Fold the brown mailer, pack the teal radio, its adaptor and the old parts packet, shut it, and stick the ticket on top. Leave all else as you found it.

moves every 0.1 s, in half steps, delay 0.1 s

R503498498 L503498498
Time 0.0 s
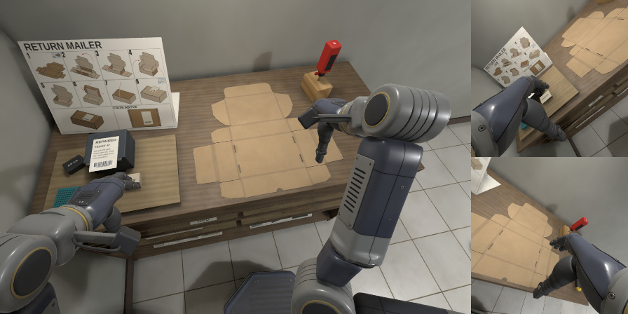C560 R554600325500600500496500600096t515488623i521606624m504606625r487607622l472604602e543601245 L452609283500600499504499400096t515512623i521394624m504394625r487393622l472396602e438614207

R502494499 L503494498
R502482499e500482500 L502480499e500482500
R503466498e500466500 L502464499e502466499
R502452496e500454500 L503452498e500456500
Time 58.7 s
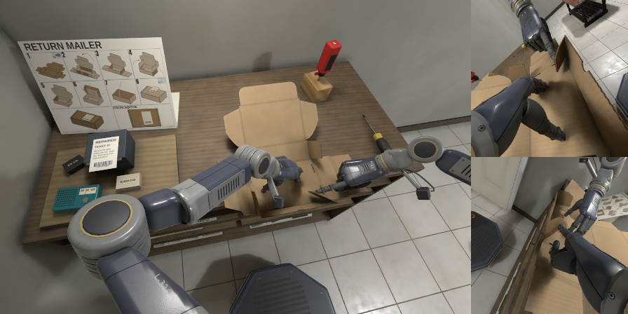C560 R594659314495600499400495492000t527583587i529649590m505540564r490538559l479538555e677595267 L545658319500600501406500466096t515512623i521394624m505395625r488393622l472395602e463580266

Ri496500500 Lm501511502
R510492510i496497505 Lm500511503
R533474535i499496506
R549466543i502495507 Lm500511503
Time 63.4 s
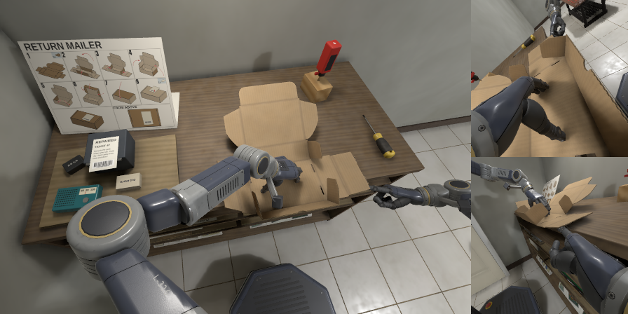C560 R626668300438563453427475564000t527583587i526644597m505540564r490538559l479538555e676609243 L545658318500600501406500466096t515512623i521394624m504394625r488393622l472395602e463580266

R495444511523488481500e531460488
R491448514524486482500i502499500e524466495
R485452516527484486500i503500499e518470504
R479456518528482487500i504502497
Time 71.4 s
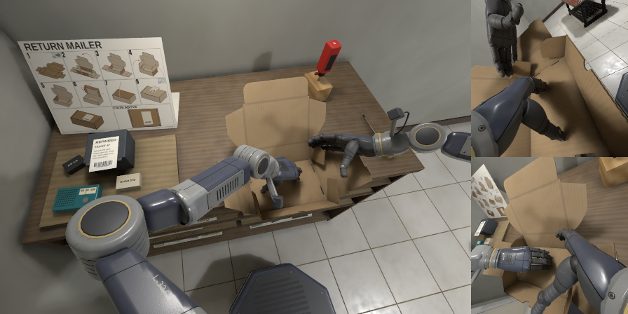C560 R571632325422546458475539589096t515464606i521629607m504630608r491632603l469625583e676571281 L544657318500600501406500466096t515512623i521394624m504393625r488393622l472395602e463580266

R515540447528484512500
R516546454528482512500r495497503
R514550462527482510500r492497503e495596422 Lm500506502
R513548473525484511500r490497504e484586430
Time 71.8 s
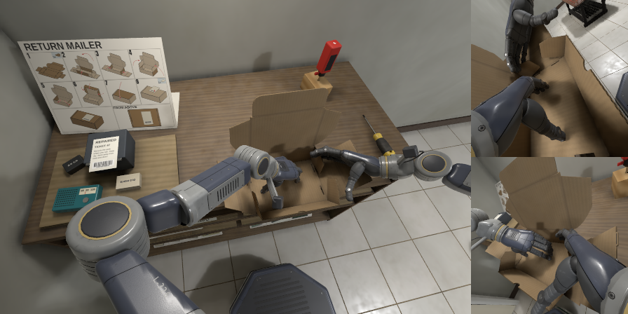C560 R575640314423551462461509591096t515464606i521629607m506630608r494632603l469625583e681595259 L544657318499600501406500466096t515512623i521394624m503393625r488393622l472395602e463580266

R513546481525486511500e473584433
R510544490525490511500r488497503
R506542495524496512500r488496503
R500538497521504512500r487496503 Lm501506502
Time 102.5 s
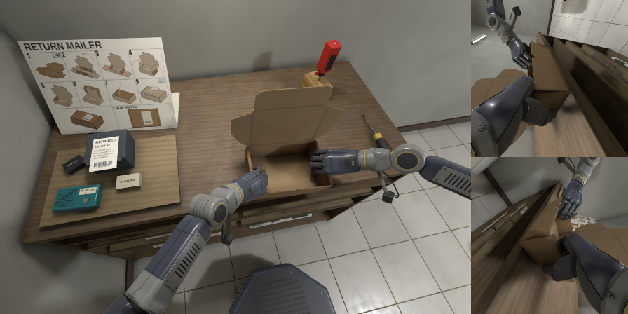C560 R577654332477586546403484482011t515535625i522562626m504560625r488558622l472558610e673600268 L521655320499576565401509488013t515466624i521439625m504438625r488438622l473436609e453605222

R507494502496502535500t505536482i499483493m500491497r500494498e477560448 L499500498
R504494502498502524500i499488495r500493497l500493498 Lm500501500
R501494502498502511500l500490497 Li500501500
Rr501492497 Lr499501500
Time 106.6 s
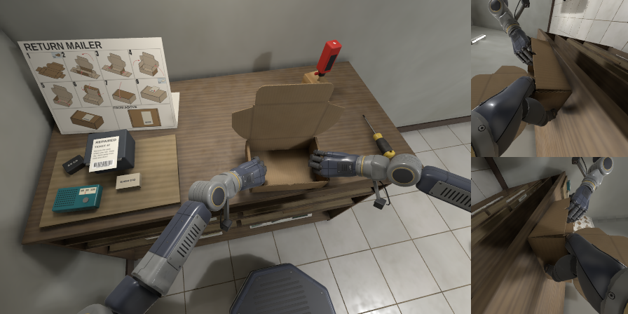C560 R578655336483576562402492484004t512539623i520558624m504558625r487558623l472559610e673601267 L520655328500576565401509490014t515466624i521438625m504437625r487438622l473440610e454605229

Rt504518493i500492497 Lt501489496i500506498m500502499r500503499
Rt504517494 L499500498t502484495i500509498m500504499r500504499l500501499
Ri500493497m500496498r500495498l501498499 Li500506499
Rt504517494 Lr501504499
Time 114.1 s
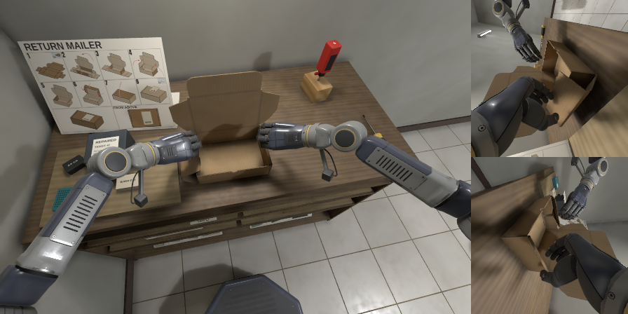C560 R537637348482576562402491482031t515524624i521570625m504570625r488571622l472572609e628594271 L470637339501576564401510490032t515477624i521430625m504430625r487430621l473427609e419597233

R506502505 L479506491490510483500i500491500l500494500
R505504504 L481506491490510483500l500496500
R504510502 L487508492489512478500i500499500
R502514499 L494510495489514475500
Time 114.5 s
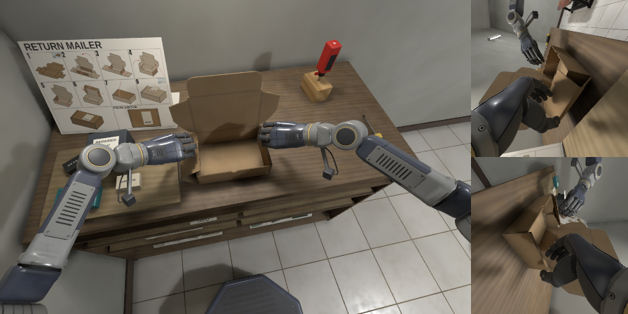C560 R538638350482576562402491482031t515524624i521570625m504570625r488571622l472572609e627594271 L466639337514580559402521495047t515484624i521421625m504422625r487421621l473420609e420600233

R500516497 L496512495489514475500i500501500
R500518497 L496512495488512474500
R502522499500500500500 L498512497488512474500
R502524499 L499512498488512474500
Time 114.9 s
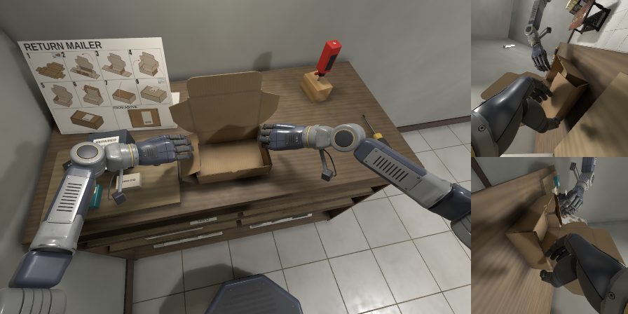C560 R538641350481576563402490482031t515524624i520569625m504570625r488571622l472572609e626598270 L466642336538579548409542503048t515484624i521421625m504422625r487421621l473419609e427602241

R503524500 L500512500488512474500
L501512502489510475500
Ri502501501
L501504502498502497500
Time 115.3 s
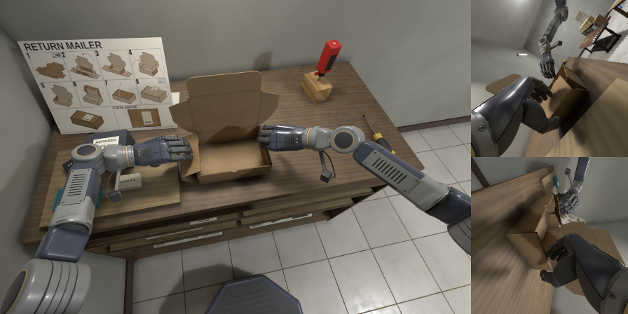C560 R538641350480575563402489482031t515524624i519570625m504570625r488571622l472572609e626599269 L467644335556573539419559506048t515484624i521422625m504422625r487421621l473419609e435600251

R503520498
hold
Ri503501501
L503500500t500499500r500501500l500501500
Ri503501502 L517500500t500495500i500503500m500501500
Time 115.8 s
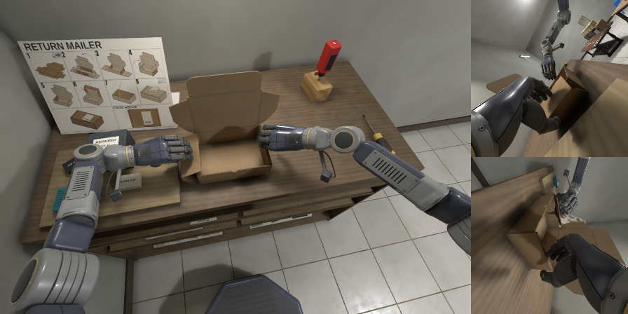C560 R538641350480575563402489482031t515524624i519570625m504570625r488571622l472572609e626599269 L467644335557573538420559506048t515484624i521421625m504422625r487421621l473419609e435599252

Ri504500502 L532500504t500491500i500505500m500502500
L538496504t500501500i500501500m500501500
Ri504501501 L538490504i500499500e494504492
L535490507500498500500t500505500m500499500
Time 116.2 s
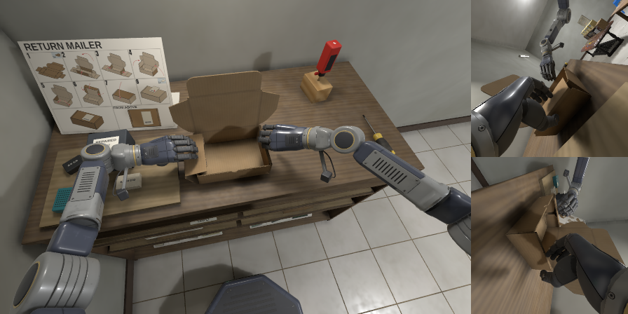C560 R538641350480575563402488482031t515524624i520570626m504570625r488571622l472572609e626599269 L473643336556573538419559506043t515481624i521424625m504424625r487422621l473420609e435601250

Ri504501500 L532494506501496504500t500502500
L528502507499494513500
L519508509499492523500
L513512511501490529500
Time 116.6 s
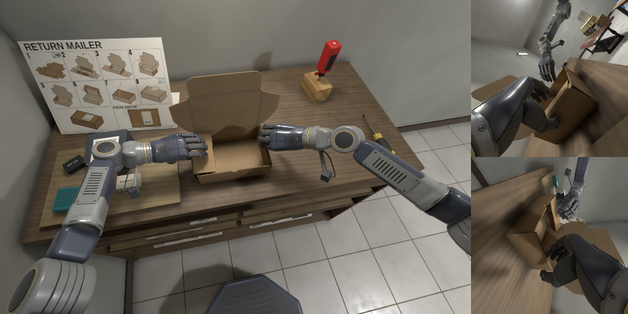C560 R538641350480575563402488482031t515524624i521570625m504570625r488571622l472572609e626599269 L478643337552576540416555504048t515486624i521423625m504423625r487422621l473420609e433602248

L510514510504488529500t500498500
L509518509508486529500
L506520508510486527500t500497500e483496483
Ri503502501 L506520508514488527500e485494486
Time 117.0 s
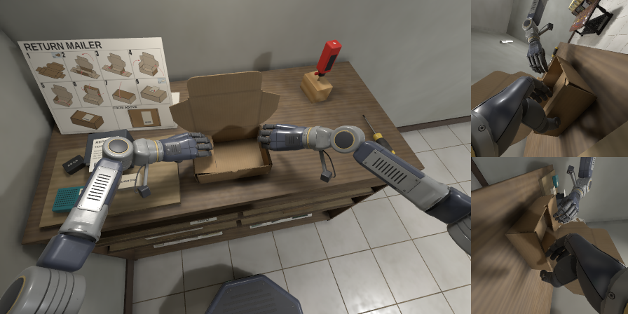C560 R538641350480575563402488482031t515524624i521569625m504570625r488571622l472572609e626599269 L480647340527584547406533496048t515485624i521423625m504423625r487422621l473420609e429602243

L506518508516490525500
L505512504511494515500t499498500
Lt499497500
hold
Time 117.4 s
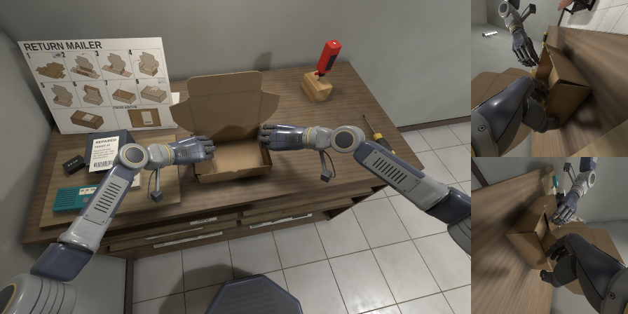C560 R538641350480575563402488482031t515524624i521570625m504570625r488571622l472572609e626599269 L480650342512582555402520492047t515484624i521423625m504423625r487422621l473420609e427601241

L501500502500500500500
L501502502t500499500m500504500r500504500l500505500
L498506504498496504500m500505500r500505500l500506500
L494508505497494510500t500501500m500505500r500505500l500506500
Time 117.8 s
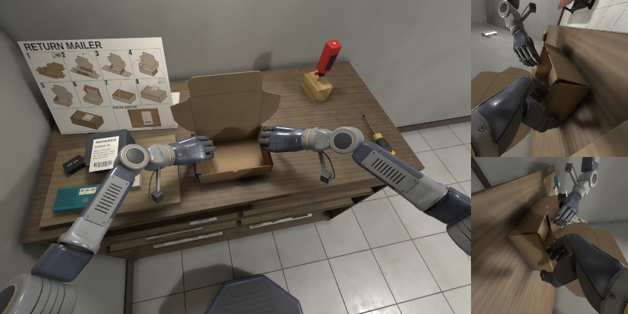C560 R538644349481576562402490482033t515524624i524573626m504570625r488571622l472572609e626599269 L480650342512583555402519492045t515483624i521422625m504425625r487424621l473423609e427601241

Ri499498500 L494506502497494512500i500501500m500505500r500505500l500506500
Ri498497500 L494506499497492512500i500501500m500505500r500505500l500505500
Ri498497499 L494506499498492511500t501493500i500503500m500501500r500502500l499500500
Ri499496499m500498500 L494506499498492511500t501491499i500504499
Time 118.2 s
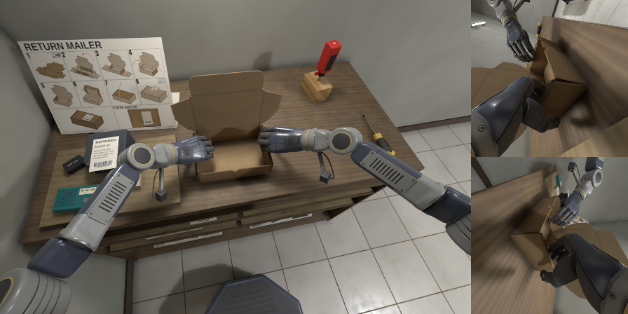C560 R538644350481576562402491482033t515523624i523573626m504571626r488571622l472572609e626599269 L478652343501585553402510486042t515483624i521423625m504429626r487431621l473430609e426598243

Ri499496499 L494506499495492511500t501491499i500504499m500502499r500501500l500500501
Ri499496499m500498499 L496506498495494511500t500493499i500505500m500505499r500503500l500502500
Ri498496499 L495506496t500494499i500505500l500503500
Ri498496499 L492504496500498503500t500494499i500505500m500505500r500503500l500503500
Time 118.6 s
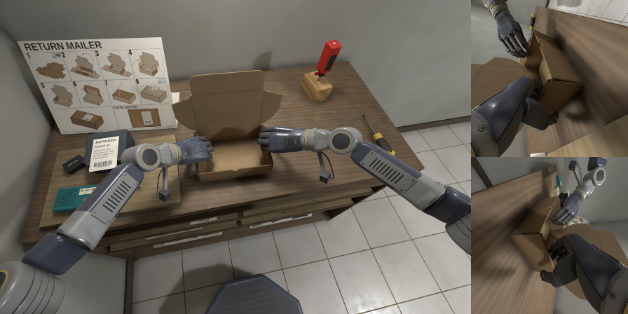C560 R538644350481576562402491482032t515523624i522571626m504570625r488571622l472572609e626599269 L477654343493586551402503481030t515473623i521427625m504430625r487432622l473430609e425595244

Ri499496499 Lt500494499i500505499m500505499r500503500l500503500
L496500498t500494499i500505499m501506499r500502500l500503500
Ri500496499 Lt501493499i500505500m501506499r500502499l500503500
Ri500496499m500499500 L498500497500500497500t501494498i500505499m500506499r500503499l500503500
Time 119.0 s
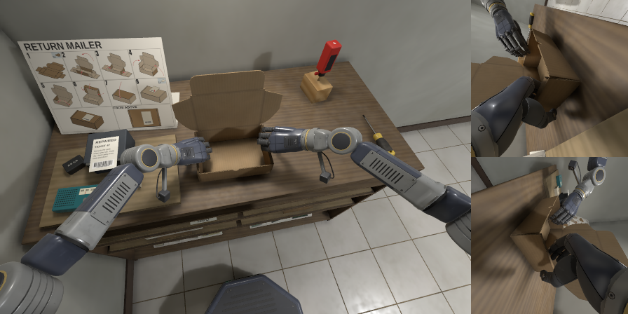C560 R538644350481576562402491482031t515523624i521571625m504570625r488571622l472572609e626599269 L476654343492586551402502481017t516466622i521434624m504434625r487433622l473434609e425594244

L498498497502500486500t501493498i500505499m500506499l500503500
Ri500496499 L493496498506500474500t500494498i500505499m500506499l500501500e507538480
L490494497506500468500t500494498i499504499m500506498l500501500
Rm500499500 L489494498507498465500t500493498i499504499m500506498l500503499
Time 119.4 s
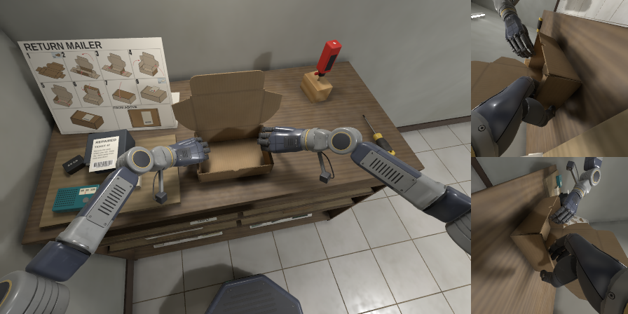C560 R538644350481576562402491482032t515523624i521571625m504570625r488571622l472572609e626599269 L476654342503585553403515482007t516460621i521439624m504438625r487435621l473433610e425599242

Ri500494499 L490494500507498465500t501491497i500504499m500506498r501502500l500504499
Rm500499500 L490494500506498468500m500506498
L492496499505498479500t502488496m500507498r500504499l499505499
Rm500498500 L493496500t503486495i500503499l498506499
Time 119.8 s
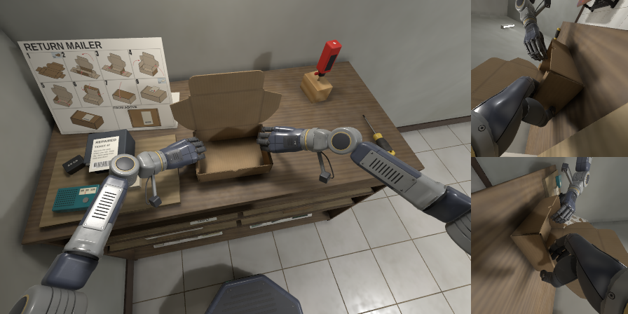C560 R538644350481576562402490482033t515523624i521572625m504571626r488571622l472572609e626599270 L476654342522580555408537483006t515461621i521441623m504439625r488434622l474428609e429608237

Ri499492499 Ll497506499
Rm500497500 Lt504484494i500504499
Ri500492499 Lm501508497r501505498
Ri500492498 Lt505483493i499505499
Ri500491498m501497499 Lt504487495i499504499m500506497r500504499l500505500
Ri500491498 Lt501495498i500501499m500502499r500501500l499502500
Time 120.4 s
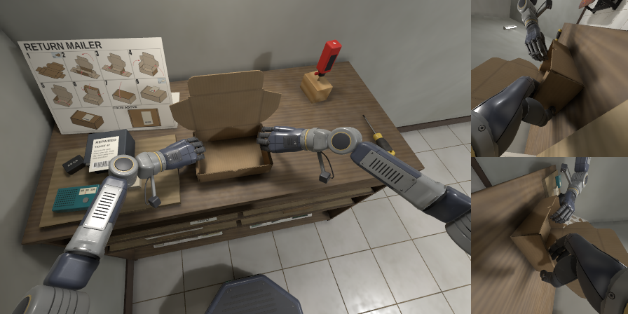C560 R537644350481576562402490482032t515523624i520571626m503571626r488571622l472572609e626599270 L476654342523580555409537484005t515460621i521441624m504439626r488434622l474427609e430609237

Rm501497499 Lt500501500i501499500m499499500r500499500l499499500
Lt500502500i501498500m500498500r500498500l499498500
L494494499502496496500t500503500i500498500
Rm500497499 Lt500502500l501500500
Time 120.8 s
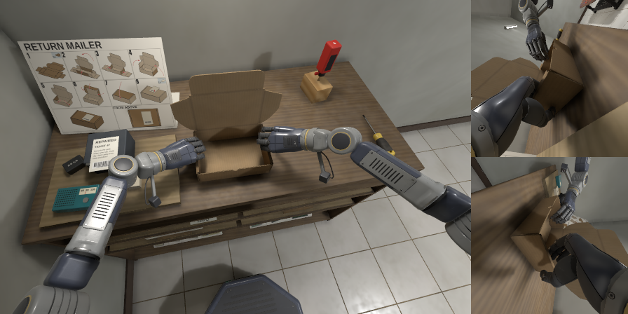C560 R538644350481576562402490482032t515523624i521570626m504570625r488571622l472572609e626599270 L476653342523580555409538483010t515462621i522438624m504436626r488431622l474424609e430609237

Ri500491498 L496496501502498499500t500501500l500501500
L500498500498498514500
L504500499496498528500m500501499e480464517
L507500500495500534500
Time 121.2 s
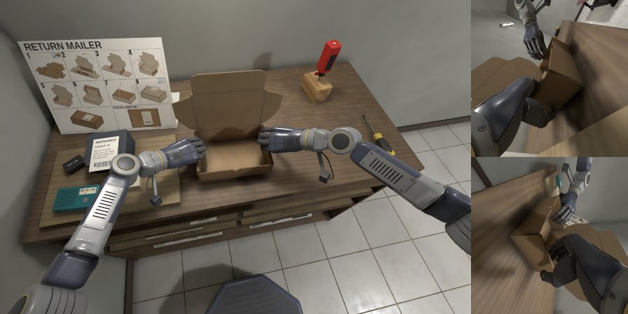C560 R538644350481576562402491482030t515523624i521568625m504568625r488571622l472572609e626599270 L476654342517582554407531482013t515463621i521437624m504435627r487430622l474423609e429608237

Rm500501500 L507500500493500535500i500502499r499502499l500502500
Ri500495499m500502501 L510502500493500535500m500503499l500503500
Ri500496499 L507502500493500535500l500505500
Ri500497499 L504500499497500522500r500501500l499504500
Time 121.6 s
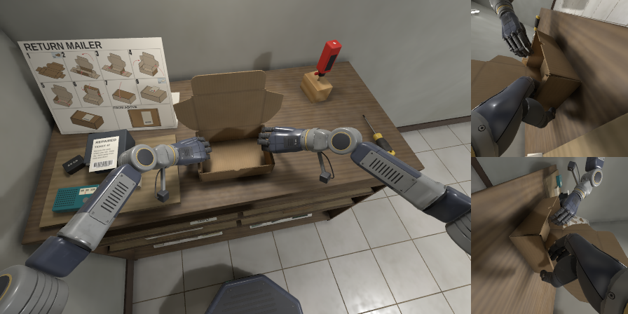C560 R538644350481576562402491482029t515523624i521567625m504569625r488571622l472572609e626599269 L477655343495587550402505481013t515463621i521437623m504435626r487432622l474426609e426597243

Rm500501500 Li500503500l500502500
R500498497i500498499
Lm499502499
Ri500498500 Lt500505503i500496501m500502499r501504500l499503500
Ri500499500 L498500497t500504503i500495501m500501499r501505500l499504500
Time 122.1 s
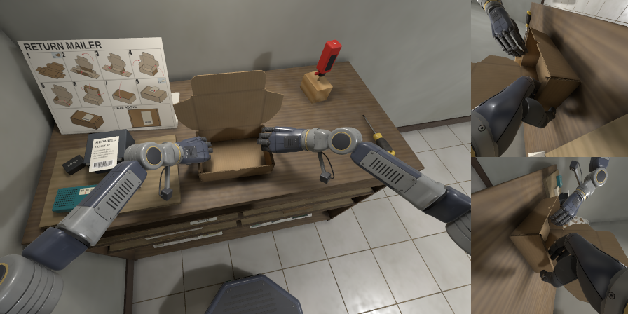C560 R538644350481576562402491482030t515523624i521568625m504570625r488571622l472572609e626599269 L477655343489586549402498481012t515463621i521438624m504436625r487433622l474429609e425592247

L496500495t500502502m501500500r501505500l499504500e500496503
L495498496t500498501r500501500l500505500
L495498496t500496500i500498500l500505500
Ri500498500 Lt500496500l500505500
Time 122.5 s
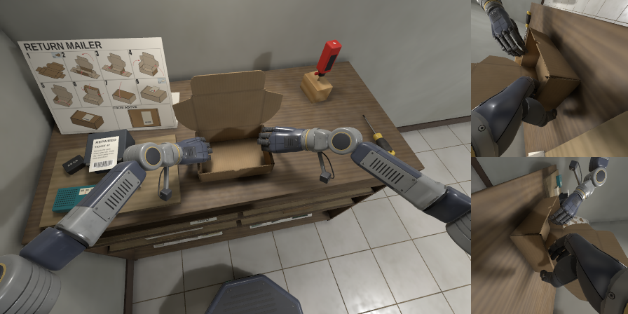C560 R538644350481576562402491482031t515523624i521569625m504570625r488571622l472572609e626599269 L476655343489586549402499481018t515467624i521433625m504436625r488436622l472434609e425591246

L498500497500500497500t500496500l501500500
L496498498502500486500t500496500i500498501l500499500
Ri499497499 L493494498506498471500t500496500
L492494499508498464500t500496500
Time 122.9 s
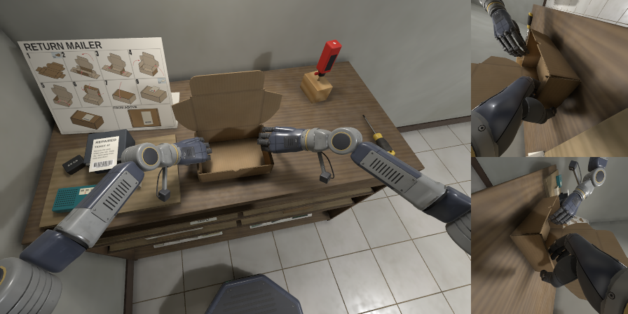C560 R538644350481576562402491482032t515523624i521571626m504570625r488571622l472572609e626599269 L476655342493587550402503481014t515462624i521431625m504435626r487435622l473435610e425594245

L489494498508498464500t500498500i500502500
Ri500496499m500499500 L489494498508498464500t502487495i499508498m500504499r500503499
Ri500495499 L490494500508498464500t504475488i499515496m500507497r500505498l500504499
Ri500494499 L493494500505498476500t505466481i499517494m500509496r501506498e512522493
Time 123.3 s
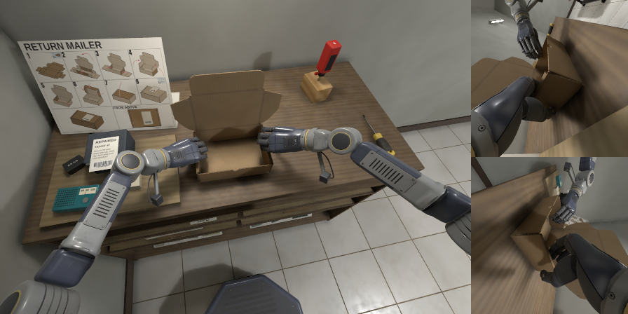C560 R538644350481576562402490482033t515524624i521572625m504571626r488571622l472572609e626599269 L476654342518582554407532482010t514461625i521435625m504437625r487434622l473429610e430608237

Rm500497499 Lt506467482i500511496l499505499
Ri500493499 Li500507498l498505499
L497492500502496493500
Lt507469484l497505500
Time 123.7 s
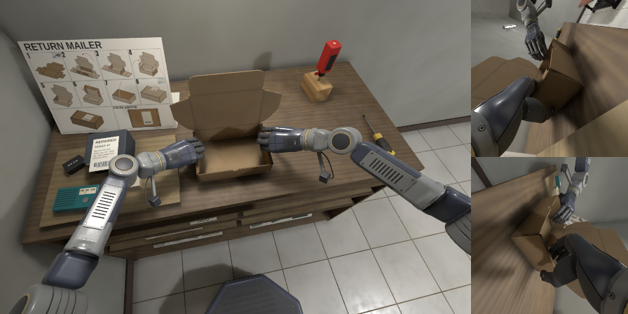C560 R538644350481576562402490482033t515523624i521571625m504571625r488571622l472572609e626599270 L476654342522581555408536483005t513459624i521440623m504437625r488433622l474426609e429608237

Rm500497499 Li499508497
Ri501493499 L497494500502498496500
Rm501496499 L499496498506498505500
Rm501496500 L500498497510498517500
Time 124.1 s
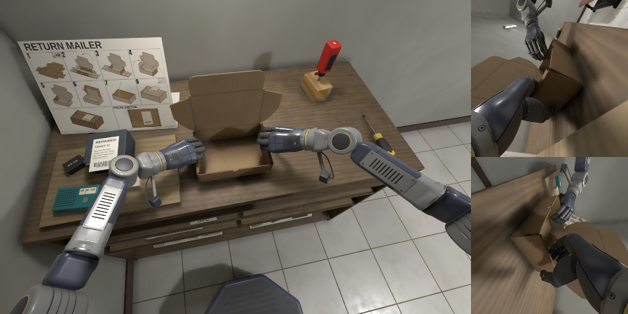C560 R537644350481576562402490482032t515523624i521571625m504571625r488571622l472572609e626599269 L476654342522580555408536483005t513459624i520440623m504437625r488433622l474426609e429608237

L500500497512500523500
L500504497512500526500t506471484r500508497l499505500
L503506498512500526500t505472485i500511496m501510496l500505500e487482499
Ri499495499m500498499 L503506498512500526500
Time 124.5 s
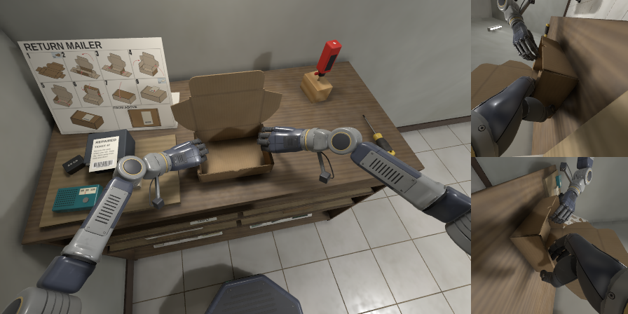C560 R538644350481576562402490482030t515523624i522569625m504569626r488571622l472572609e626599269 L476655342508579561403521486004t515456623i520438624m504436625r488434622l471429609e427607236

Rm500499499 L500514497507498517500i500513496m500511496l501504499
Ri499496499 L498524497
L498530497
Ri500496499m499500500 L498534497t504472485i500513496m501510497r501504499
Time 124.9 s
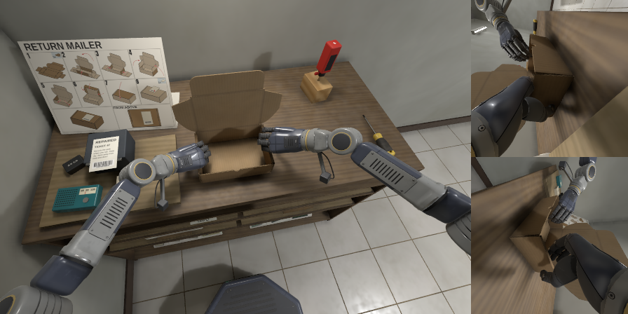C560 R538644349481576562402491482030t515523624i521569625m504568625r488571622l472572609e626599269 L476656342499576565401510487004t516456623i521438624m504437625r487435621l472433609e426604237

Ri500496499 L496538498
Rm500501500 L499542498
Ri500497499 L499542498
hold
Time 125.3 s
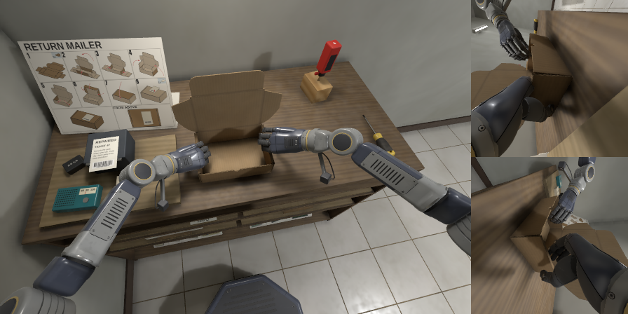C560 R538644349481576562402491482031t515523624i521569625m504569625r488571622l472572609e625599270 L476656342499576564402511486004t514455622i521437624m504436625r488435622l472433609e426604237

hold
hold
Lt503483492i499508497m500506498r500503499l501501500
Lt501497499i500501500m500501500r500501500l500501500
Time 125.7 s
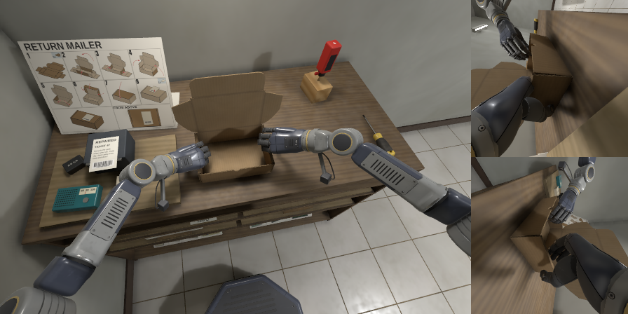C560 R538644349481576562402491482031t515523624i521570625m504570625r488571622l472572609e625599270 L476657342499577564402511486004t513455622i521437624m504436625r488434622l472433609e426604237

Lt500501500i500499500m500499500r500499500l500499500
Lt501502500i501498500m500498500r500497500l500497500
Lt501503500i500496500m500496500r500496500l500496500
L496536498t501509500i500493500m500494499r500494500l500494500
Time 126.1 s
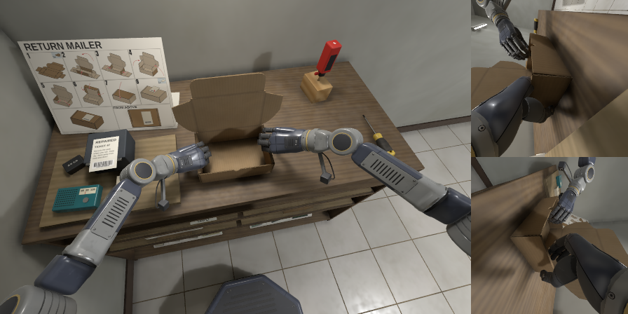C560 R538644349481576562402491482031t515523624i521569625m504570625r488571622l472572609e625599270 L476657342499578562402511485009t513458623i521435624m504434626r488432622l472430609e427604238

Lt501517501i500488501m500495500l500495500
Lt501514501i500490501m500499500r500499500l501499500
Lt501509501i500497500r500502500l501502500
Li500504500
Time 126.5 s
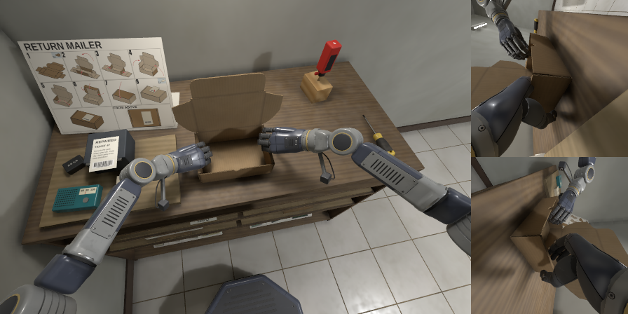C560 R538644349481576562402491482031t515523624i521570625m504570625r488571622l472572609e625599270 L476657342499579562402511485032t514473624i521424625m504429625r488428622l472426609e426604238

Lt501502501i500506500
Ri499497499
Ri499497500 L497530500i500504500
L501520502
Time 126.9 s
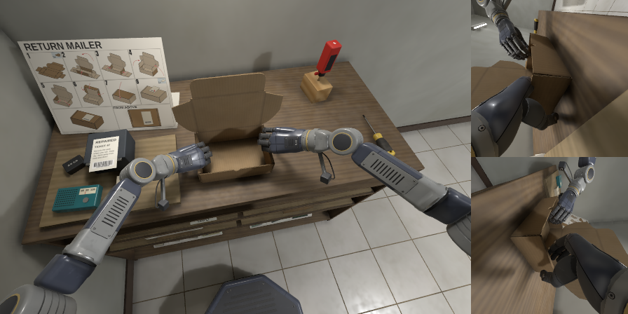C560 R538644349481576562402491482031t515523624i521570625m504570625r488571622l472572609e625599270 L476657342500579562402511485032t515476625i521428625m504430625r488430622l473428609e427604238

Ri500497500 L504510502i500504500
L505498504
Ri500498499 L507480502i499500500e493490500
L506452501i500499500e482474503
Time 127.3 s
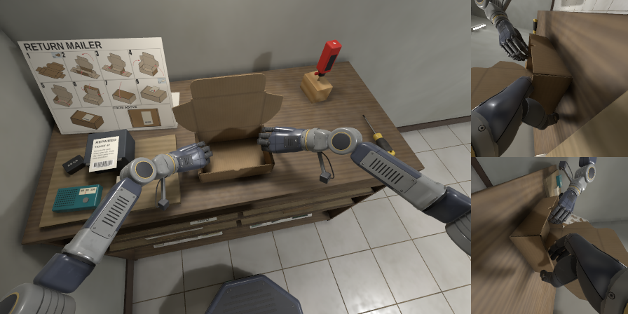C560 R538644350481576562402491482030t515523624i521568626m504570625r488571622l472572609e626599270 L476657342499578563401510486030t515476625i521432625m504430625r488430622l473428609e426604238

Ri500501500 L503430498e477464502
L498420494i500499500e475458503
Ri501502500 L489428488e476462498
L473456480e480482483
